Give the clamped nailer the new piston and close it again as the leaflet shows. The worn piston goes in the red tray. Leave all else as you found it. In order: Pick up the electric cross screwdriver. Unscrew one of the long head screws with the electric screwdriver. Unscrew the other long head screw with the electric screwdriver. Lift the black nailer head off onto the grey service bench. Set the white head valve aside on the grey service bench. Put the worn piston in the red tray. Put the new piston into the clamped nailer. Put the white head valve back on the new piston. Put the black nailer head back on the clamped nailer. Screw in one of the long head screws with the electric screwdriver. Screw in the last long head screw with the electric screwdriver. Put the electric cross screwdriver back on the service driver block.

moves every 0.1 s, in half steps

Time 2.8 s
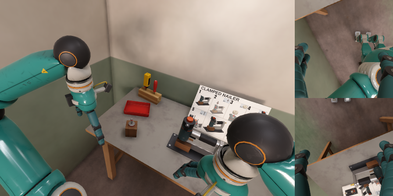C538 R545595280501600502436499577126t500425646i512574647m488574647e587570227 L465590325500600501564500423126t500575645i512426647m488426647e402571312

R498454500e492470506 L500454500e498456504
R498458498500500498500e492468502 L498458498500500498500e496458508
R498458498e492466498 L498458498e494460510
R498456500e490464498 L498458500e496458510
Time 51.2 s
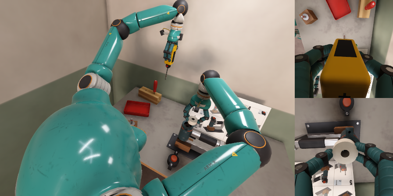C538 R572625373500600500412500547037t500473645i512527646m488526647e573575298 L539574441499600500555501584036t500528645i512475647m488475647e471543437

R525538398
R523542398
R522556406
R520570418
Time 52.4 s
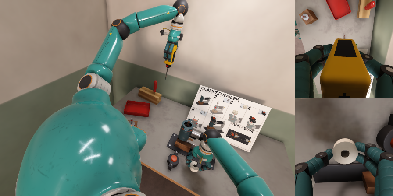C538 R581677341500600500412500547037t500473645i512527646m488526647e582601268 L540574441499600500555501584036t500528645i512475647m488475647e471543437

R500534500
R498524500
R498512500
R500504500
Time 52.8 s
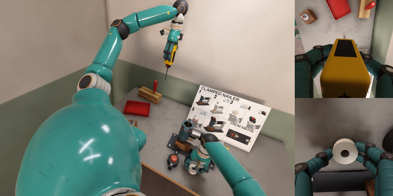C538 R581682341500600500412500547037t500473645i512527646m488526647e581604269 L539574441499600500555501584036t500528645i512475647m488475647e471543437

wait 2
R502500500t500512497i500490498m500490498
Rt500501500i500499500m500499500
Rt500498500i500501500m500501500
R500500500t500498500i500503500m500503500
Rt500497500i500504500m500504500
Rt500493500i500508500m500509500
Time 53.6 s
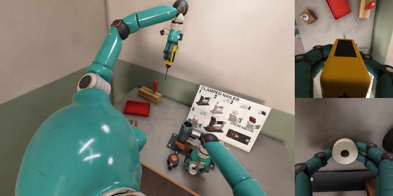C538 R581682341500600500412500547043t500470645i512530647m488529647e581604269 L540574441499600500555501584036t500528645i512475647m488475647e471543437

Rt500489500i500510500m500511500
Rt500491500i500508500m500508500
hold
R500492500t500509500i500491500m500491500
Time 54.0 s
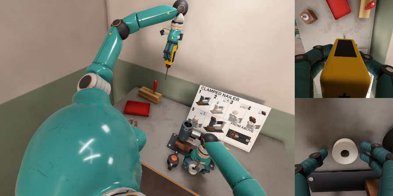C538 R581682341500600500412500547062t500460645i512539647m488539647e581604269 L540574441499600500555501584036t500528645i512475647m488475647e471543437

R500472500t500512500i500488500m500488500
R500446500t500512500i500488500m500488500
R500420502t500504499i500496499m500496499
R500402506t500502500i500498500m500498500e504442500
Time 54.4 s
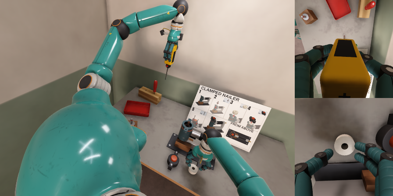C538 R581671341500600500412500547039t500472645i512528647m488527647e582599268 L540574441499600500555501584036t500528645i512475647m488475647e471543437

R496396516t500505499i500496499m500496499e502438510
R494398528t500512497i500490498m500490498e500444522
R490404540t500501500i500499500m500499500e496452536
R488408552t500498501i500501501m500501501e492454550
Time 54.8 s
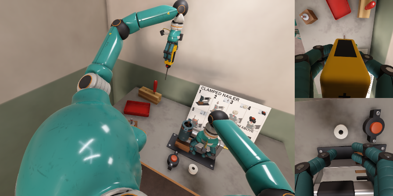C538 R579650347500600500412500547026t500479644i512522645m488522646e582587272 L540574441499600500555501584036t500528645i512475647m488475647e471543437

R484416564
R482428572
R482432580
R480438582
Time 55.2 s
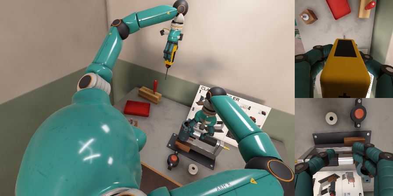C538 R576633362500600500412500547034t500474645i512525647m488525647e578579287 L540574441499600500555501584036t500528645i512475647m488475647e471543437

R480440582
R482450574
R486472558
R490496538
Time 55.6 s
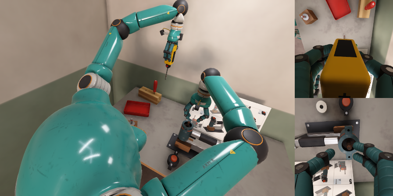C538 R572623376500600500412500547034t500474645i512525647m488525647e570574303 L539574441499600500555501584036t500528645i512475647m488475647e471543437

R496514518e490500516
R498520506
hold
hold
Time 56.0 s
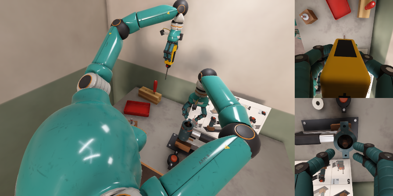C538 R571625380500600500412500547034t500474645i512525647m488525647e569575306 L540574441499600500555501584036t500528645i512475647m488475647e471543436

R500500500
hold
R500506500t500505500i500495500m500494500
R500518500
R500532498t500505500i500494500m500494500
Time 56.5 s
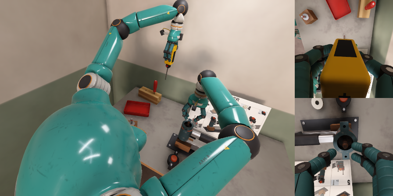C538 R571628380500600500412500547026t500478645i512521647m488520647e569576306 L540574441499600500555501584036t500528645i512475647m488475647e471543436

R500540498t500505500i500494500m500494500
R500538500t500505500i500494500m500494500
R500530500t500505500i500494500m500494500
R498520500t500505500i500494500m500494500 Lt500477492i500520493m500519494
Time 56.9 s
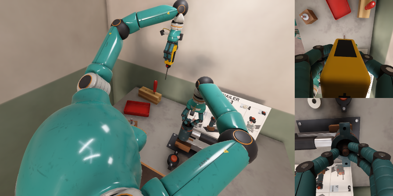C538 R571635380500600500412500547014t500484645i512515647m488514647e570580305 L540574441499600500555501584036t500528645i512475647m488475647e471543436

Rt500505500i500494500m500494500
Rt500505500i500494499m500494499
Rt500505500i500494499m500494499
Rt500505500i500494500m500494500
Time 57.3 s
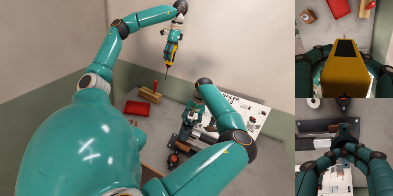C538 R571636380500600500412500547004t500488646i512509647m488509647e570581305 L540574441499600500555501584036t500528645i512475646m488475647e471543436

Rt500502499i500499499m500498499
Rt500505497i500497498m500496498
Rt500507496i500495497m500495497
hold
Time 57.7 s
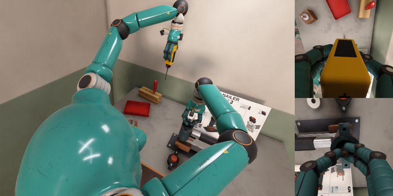C538 R571636380500600500412500547002t500489645i512509646m488508647e570581305 L540574441499600500555501584036t500528645i512475646m488475647e471543436

R500494500t500507497i500494498m500494497
R500480500
R502460500
R502434500m500495498
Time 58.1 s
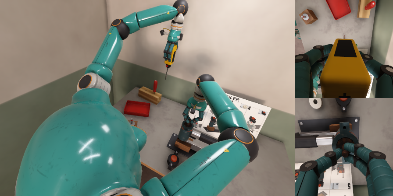C538 R571632380500600500412500547001t500489645i512508646m488507646e570579305 L540574441499600500555501584036t500528645i512475646m488475647e471543436

R500416500
R500408500e486446504
R500412500e484446506
R500418500e482454506
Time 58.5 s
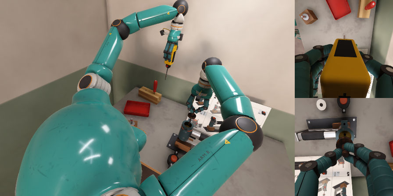C538 R571613380500600500412500547001t500490645i512508646m488507646e567568306 L540574441499600500555501584036t500528645i512475646m488475647e471543437

R500432500
R500452500
R500476500
R500490500
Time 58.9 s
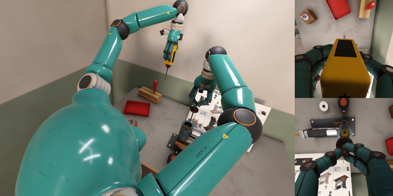C538 R571602380500600500412500547001t500490645i512508646m488507646e564563308 L540574441499600500555501584036t500528645i512475646m488475647e471543437

R500496500500500498500
hold
hold
B500500502
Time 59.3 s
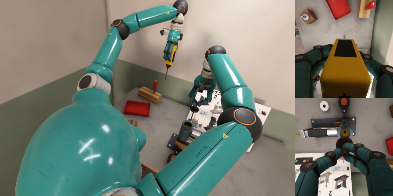C538 R571602380501600500412500547001t500490645i512508646m488507646e564562308 L540574441499600500555501584036t500528645i512475646m488475647e471543437

B500500507
B500500517
B500500528
R498500500 B500500538
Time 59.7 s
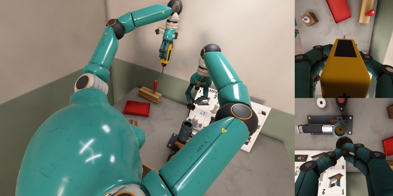C538 R568602385500600500410500543001t500490645i512508646m488507646e564562312 L534574444499600500551501586036t500528645i512475646m488475647e466543437

B500501546
B501501555
B501501562
B500500568
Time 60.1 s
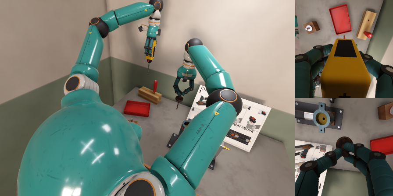C538 R555602400500600500404500528001t500490645i512508646m488507646e563563328 L512574454499600500537501593036t500528645i512475646m488475647e446543435

B500501574
B501501577
B501501580
B500501581
